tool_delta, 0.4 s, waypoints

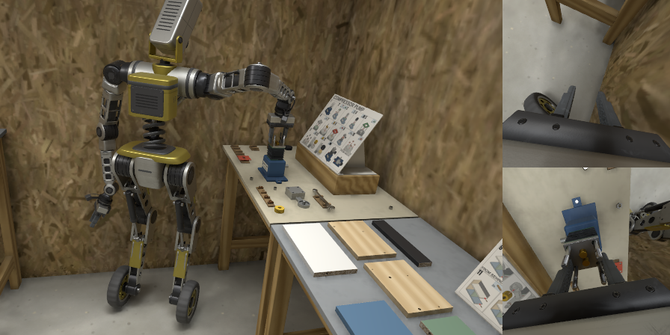R 167 481 1593, -4 99 13, -96 0 -27, 50. L -694 1028 1647, -44 89 -14, -39 -4 92, 40. Base. Camera 1448, 4 36 93, 99 -11 0

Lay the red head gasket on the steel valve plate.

R499499499500500500523 L500500500 B500500500
